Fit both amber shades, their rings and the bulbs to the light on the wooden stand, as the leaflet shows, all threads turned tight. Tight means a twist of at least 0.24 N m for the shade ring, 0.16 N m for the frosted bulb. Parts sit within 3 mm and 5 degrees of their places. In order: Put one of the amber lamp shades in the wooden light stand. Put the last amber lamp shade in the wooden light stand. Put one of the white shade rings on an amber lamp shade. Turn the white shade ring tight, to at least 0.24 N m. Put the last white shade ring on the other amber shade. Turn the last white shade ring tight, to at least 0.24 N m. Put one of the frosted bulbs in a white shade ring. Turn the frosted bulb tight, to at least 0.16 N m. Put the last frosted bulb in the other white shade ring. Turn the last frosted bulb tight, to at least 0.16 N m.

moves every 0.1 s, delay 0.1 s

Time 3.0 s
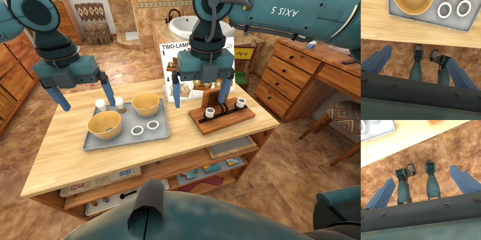C546 R514558327500600501599500517110e587515314 L438564329500600499599500517110e385520276 E490546

hold
B501498496
B505491486
B509482472
B513474459
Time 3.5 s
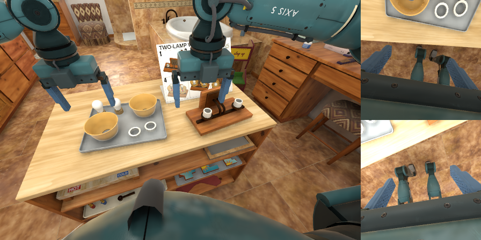C546 R514558327500600501599500517110e585514315 L438564329501600499599499517110e384520274 E490546

B515469451
B515468450
B514470452
B512475459
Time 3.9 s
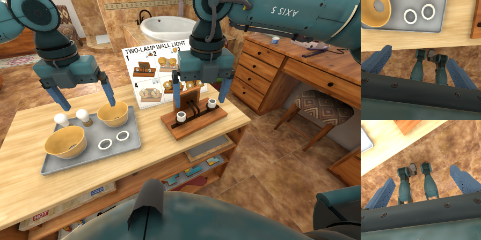C546 R514558327500600501599500517110e584514315 L438564329500600499599500517110e383520273 E490546

B509482471
B505491485
B504495490
B508491482
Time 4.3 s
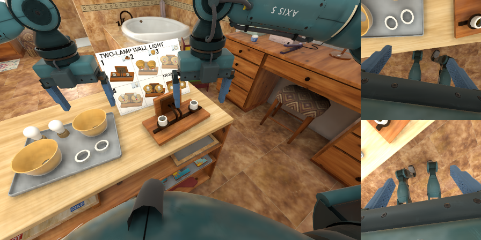C546 R514558327500600501598500517110e587515315 L438564329500600499599500517110e386520276 E490546

B516482466
B522473452
B525469445
B525469446
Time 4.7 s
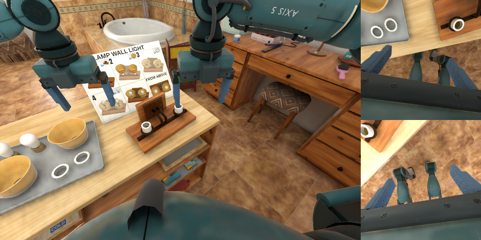C546 R514558327500600501599500517110e587514314 L438564329501600499599500517110e386520276 E490546

B522474454
B516482466
B507492483
hold
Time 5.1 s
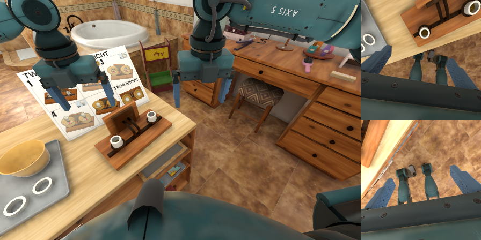C546 R514558327499600500598501517110e586514314 L438564329500600499599500517110e385520276 E490546

hold
hold
hold
hold
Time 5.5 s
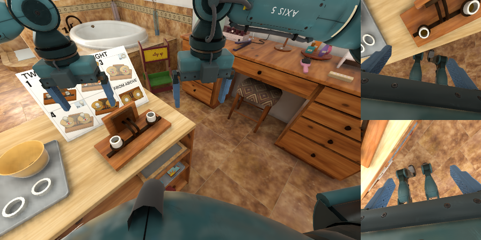C546 R514558327500600501599500517110e587515314 L438564329500600499599500517110e385520276 E490546

hold
hold
E513501
E540503
E575505
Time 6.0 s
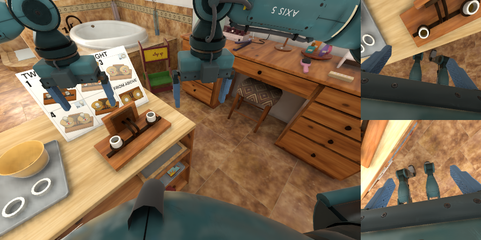C546 R516558327500600501599500515110e589514313 L440564330500600499599500515110e386520279 E492546

E607507
E627508
E630508
E616507
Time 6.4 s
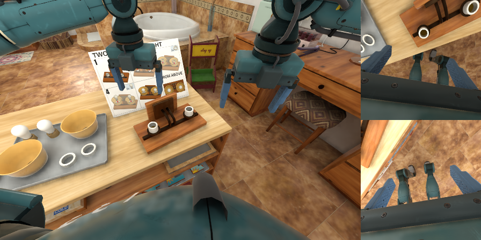C548 R554557313500600501596500473110e615514269 L487564347500600499596500472110e417520323 E516548

E586505
hold
hold
hold
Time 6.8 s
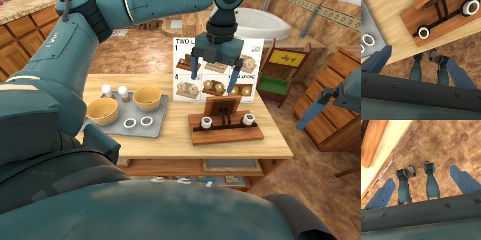C549 R579557289500600501581500441110e620514227 L528563345500600499580500441110e454519347 E537549

hold
hold
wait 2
R501500491 L491506504500494499492
R503500481 L482512508499487498478
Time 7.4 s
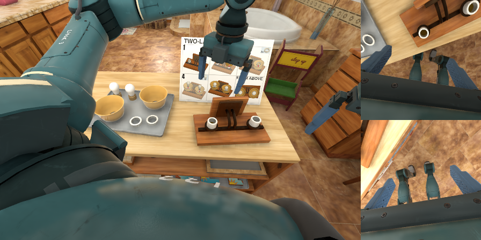C549 R580557288500600501580500440110e621514225 L529564345500600499580500440110e454520347 E538549

R505499472 L472518511498480498500
R506499467 L468521513498474497474
R506500466 L465524515499470496500
R505500469 L464524515499468496478
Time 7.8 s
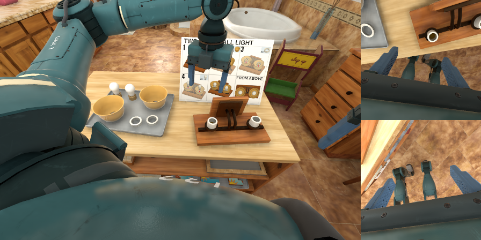C549 R582557276500600501580500440110e624515213 L518571350504600498595495468078e438525346 E538549

R504499475 L465523515499466496500
R503499482 L466522516500466495482
R502500490 L467522516501466495500
L467522515501466496484
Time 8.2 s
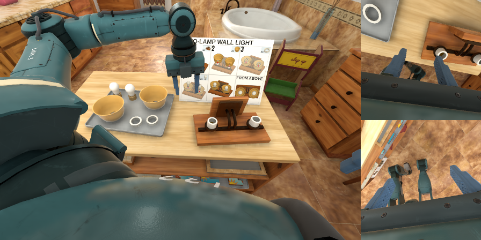C549 R584557266500600501580500440110e625517205 L503581356511599501598489516048e421531339 E538549

L467522515502466496500
L467522516502467496494
R500500500 L465522516502467496500
L464522517503466497500
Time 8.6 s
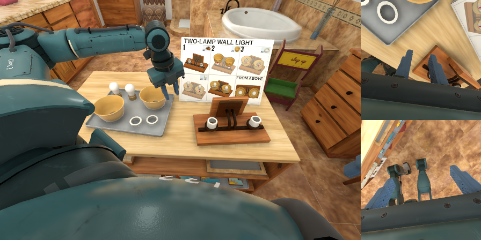C549 R584557266500600501580500440110e625517205 L489590363514599510579483559033e409534331 E538549

L463523517504467497500
L464523517504469498500
L465522516503472498500
L468519514502477499500
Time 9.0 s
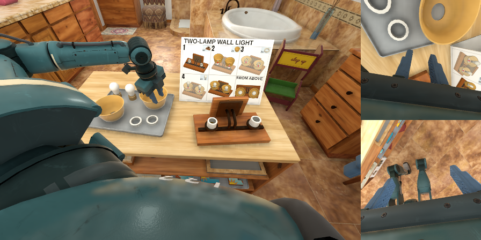C549 R584557266500600501580500440110e625517205 L472601370510597521539477589033e401535323 E538549

L474515511502485499500
L481512509501492500500
L490507505
hold
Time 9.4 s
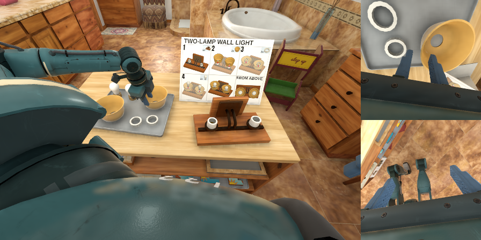C549 R584557266500600501580500440110e625517205 L464606374507597524525475594033e399535321 E538549

L500500500501500500500
hold
hold
hold
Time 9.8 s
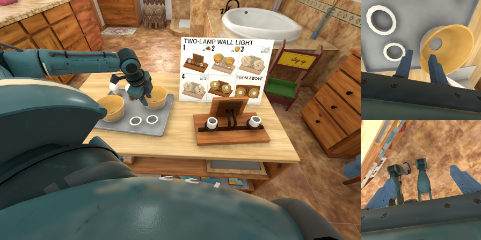C549 R584557266500600501580500440110e625517205 L464606374507597525525474593033e399535320 E538549

L500502500
L500504501
L500505502
L501505502
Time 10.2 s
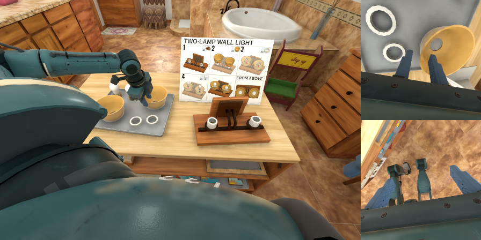C549 R584557266500600501580500440110e625517205 L464607374507597525525474593033e399535321 E538549

L500505502
L500506501
L500506501499500500500
L500506502
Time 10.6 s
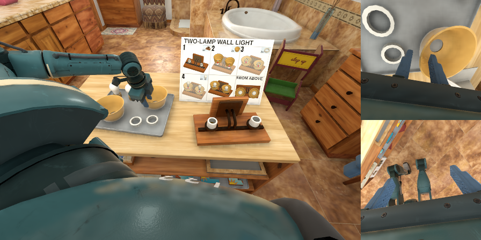C549 R584557266500600501580500440110e625517205 L464610375507597524525475593033e400535322 E538549

L500505502
L501505501
L501505501
L500506502
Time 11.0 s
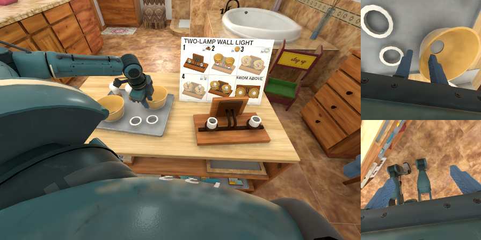C549 R584557266500600501580500440110e625517205 L464612376507597524525475594033e400536323 E538549

L500506502
L500505501
L500505501
L500505502
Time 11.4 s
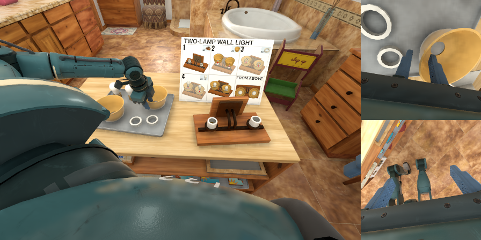C549 R584557266500600501580500440110e625517205 L464614376507597524525475594033e401536323 E538549

L501506502
L501506501
L501505501
L500505501
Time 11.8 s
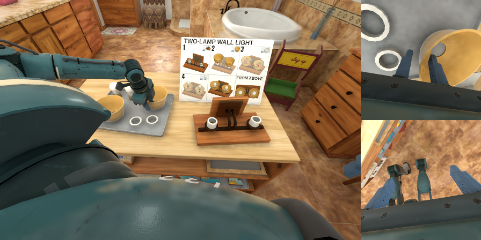C549 R584557266500600501580500440110e625517205 L464617377507597524525475593033e402537324 E538549

L500506502
L500506501
hold
hold
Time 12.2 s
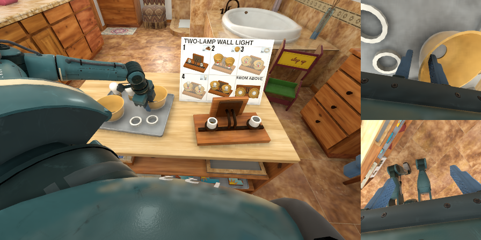C549 R584557266500600501580500440110e625517205 L464619377507597524525475594033e403537325 E538549

hold
L500500501500500500468
hold
hold
hold
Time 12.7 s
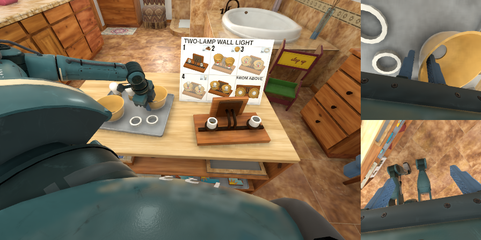C549 R584557266500600501580500440110e625517205 L464619377507597524525475594012e403537325 E538549

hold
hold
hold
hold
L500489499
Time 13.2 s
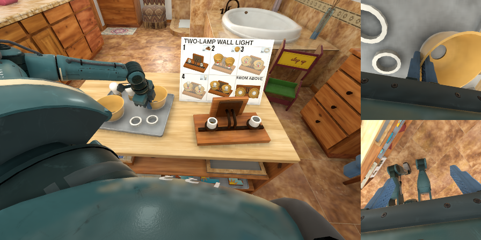C549 R584557266500600501580500440110e625517205 L464618377507597524525475594006e403537325 E538549

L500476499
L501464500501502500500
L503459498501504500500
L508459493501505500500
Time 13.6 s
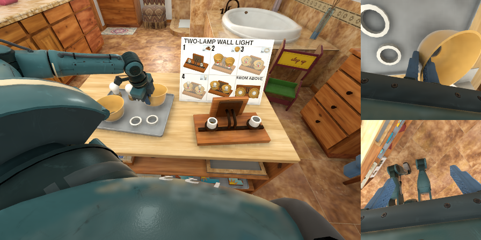C549 R584557266500600500580500440110e625517205 L465604376507597523528475593018e400535322 E538549

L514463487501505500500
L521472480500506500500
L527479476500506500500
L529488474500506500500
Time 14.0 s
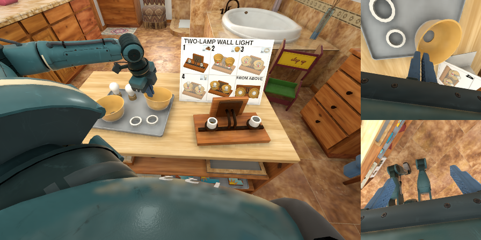C549 R584557266500600501580500440110e625517205 L473593370509597523535475590000e401535323 E538549

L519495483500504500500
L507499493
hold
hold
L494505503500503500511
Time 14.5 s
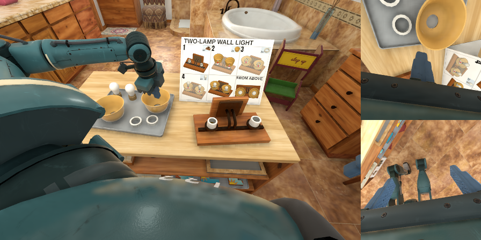C549 R584557266500600501580500440110e625517205 L478592365510597523538475589000e402535325 E538549

L486512505500507500530
L478518508500511500500
L474522509500514500520
L475522509500515500500
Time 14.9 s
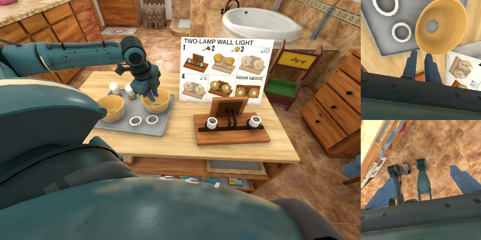C549 R584557266500600501580500440110e625517205 L471597367512597522548475584026e398534319 E538549

L477520508500513500500
L481515507500508500500
L485511505
L492506503500501500500
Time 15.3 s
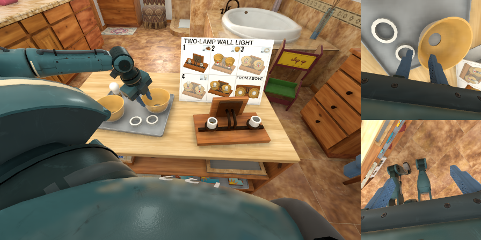C549 R584557266500600501580500440110e625517205 L462605371516597520561475576032e395534316 E538549

hold
hold
hold
L500501500
L501504501
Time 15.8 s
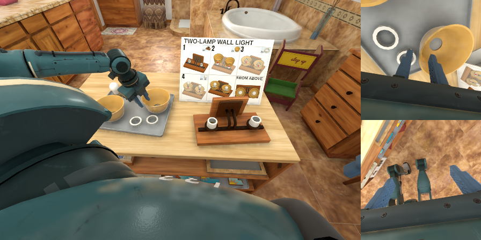C549 R584557266500600501580500440110e625517205 L461606371516597520561475575032e395533315 E538549

L501506501
L501505501
L501505501
L501505501
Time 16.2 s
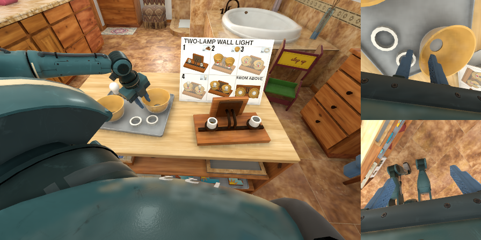C549 R584557266500600501580500440110e625517205 L461608372516597520561475575032e395534316 E538549

L500506501
L500505502
L501505502
L501505502
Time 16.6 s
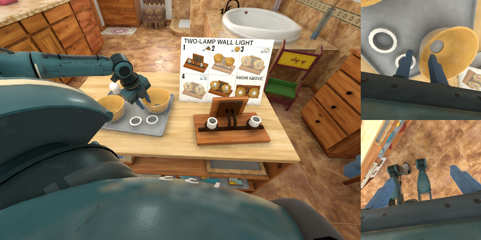C549 R584557266500600501580500440110e625517205 L461611372516597519561475575032e396534317 E538549

L501506501
L501506501
L501506501
L501505501
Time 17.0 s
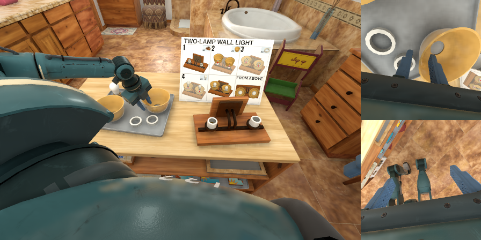C549 R584557266500600501580500440110e625517205 L462613373516597519561475575032e397535318 E538549

L501505501
L501506501
L500506501
L501505501
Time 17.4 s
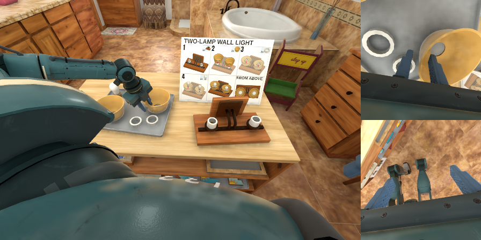C549 R584557266500600501580500440110e625517205 L462615373516597519561475575032e398535319 E538549

L501505502
L501505502
L501506501
L501506501
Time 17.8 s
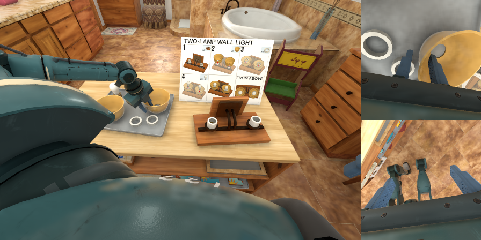C549 R584557266500600501580500440110e625517205 L462618374516597520561475575032e399535320 E538549

L501504501
L500502500
hold
hold
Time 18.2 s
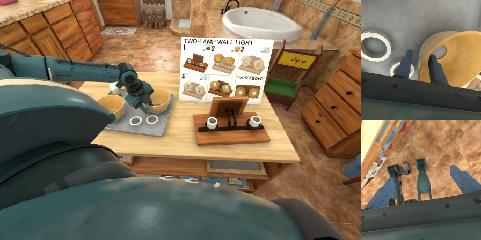C549 R584557266500600501580500440110e625517205 L463619374516597520561475575032e399536321 E538549

L500500500500500500468
hold
hold
hold
hold
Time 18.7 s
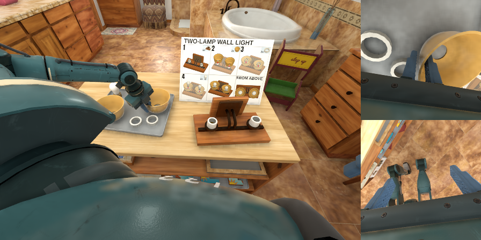C549 R584557266500600501580500440110e625517205 L463619374516597520561475575008e399536321 E538549

hold
hold
hold
L500489500
L500476500
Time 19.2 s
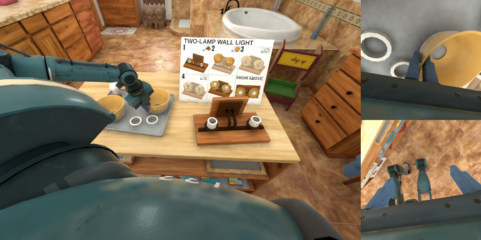C549 R584557266500600500580500440110e625517205 L462618373515597519561476575008e399536321 E538549

L501463500501501499500
L503458497
L508459492501502500500
L514463487
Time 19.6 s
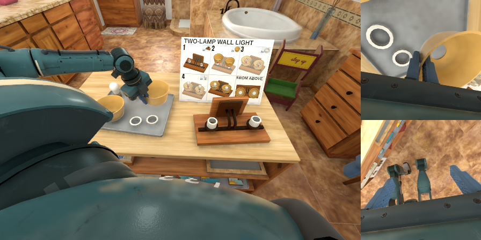C549 R584557266500600500580500440110e625517205 L465600371516597519563475574008e396534317 E538549

L521471482500502500500
L527478477500502499500
L534486471500502499500
L539491467501503499500
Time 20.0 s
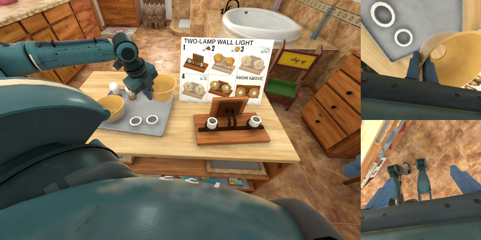C549 R584557266500600500580500440110e625517205 L475592363517597519564475573008e398534320 E538549

L541496465501503500500
L542498464500503500500
L542500464500503499500e528503528
L543500464500503499500e534501529
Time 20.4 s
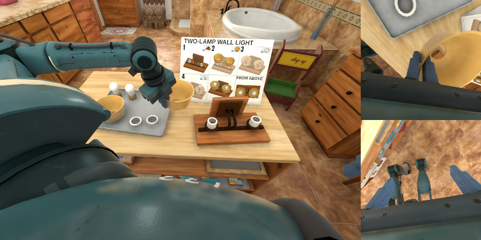C549 R584557266500600500580500440110e625517205 L492592348517597518567475570008e408536330 E538549

L544499467500503499500
L546500470500503499500
L549500476500503499500
L551499483500503500500
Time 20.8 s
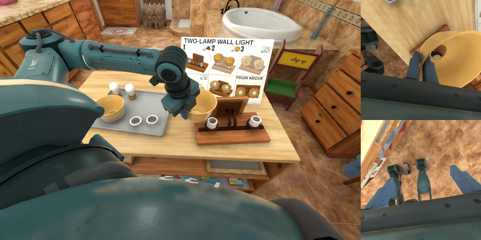C549 R584557266500600500580500440110e625517205 L511592336518597518570475567008e428537342 E538549

L554499490500503499500
L555499496501503499500
L555499500501503499500e554500508
L555499504500503499500e554498503
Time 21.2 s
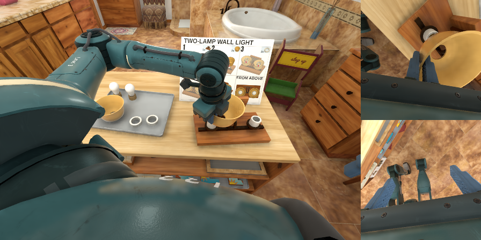C549 R584557266501600500580500440110e625517205 L534592333518597517573475564008e453539348 E538549

L555499506500503499500
L554500507
L549500507501502499500
L541501506
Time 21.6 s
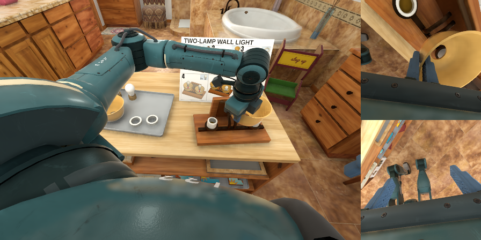C549 R584557266500600500580500440110e625517205 L556592335518597516575476562008e473539347 E538549

L531503505
L521505504
L511504503501501499500
hold
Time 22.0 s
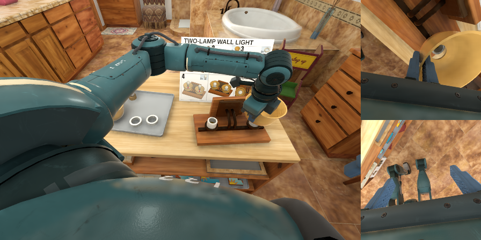C549 R584557266500600501580500440110e625517205 L566594337519597516575475561008e482541345 E538549

hold
L499499500500500499500
hold
L500501502
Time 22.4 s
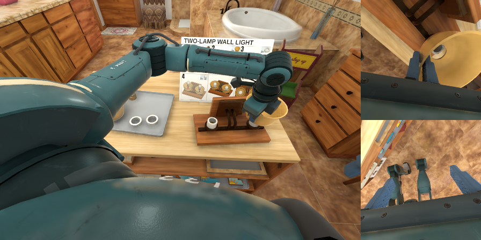C549 R584557266500600501580500440110e625517205 L566594337519597516575475561008e482541345 E538549

L501502503
L501503503501500499500
L501503503
L500504502
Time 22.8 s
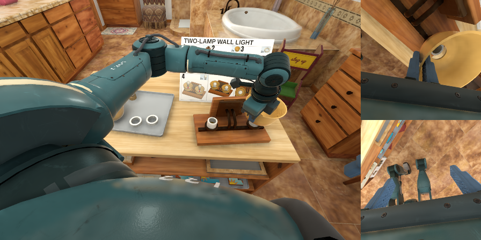C549 R584557266500600501580500440110e625517205 L566596338520597516575474561008e481541345 E538549

L500504502
L500504501
L500504501
L500505500
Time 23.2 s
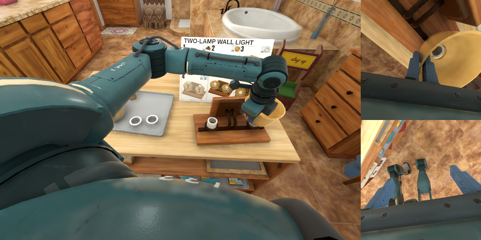C549 R584557266500600501580500440110e625517205 L566598338520597516575474561008e481543345 E538549

L500505500
L500504500e500499500
L500505500e500499500
L500504500
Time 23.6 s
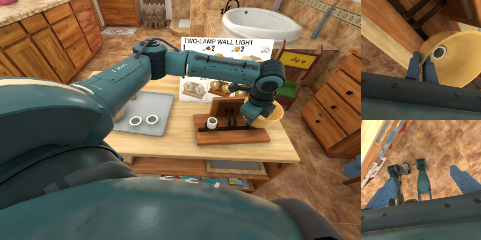C549 R584557266500600501580500440110e625517205 L566601338520597516575474561008e481543345 E538549

L500505500
L500504500
L500504500
L501504500
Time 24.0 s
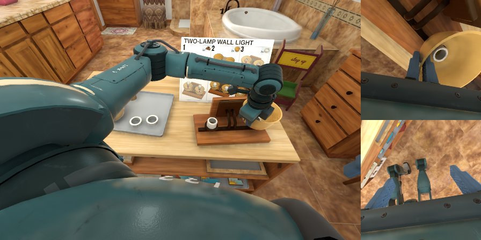C549 R584557266500600500580500440110e625517205 L566603338520597516575474561008e481544345 E538549

L500504500
L500504500
L500504500
L500505500
